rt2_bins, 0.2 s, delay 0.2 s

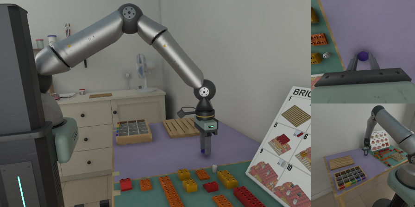R -39 -570 27, 1 -1 -100, 100 -7 1, 33. Base. Camera -727 -252 369, 96 -19 -21, -21 -98 -6

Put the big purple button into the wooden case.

0 153 148 139 128 128 128 186 128 128 128
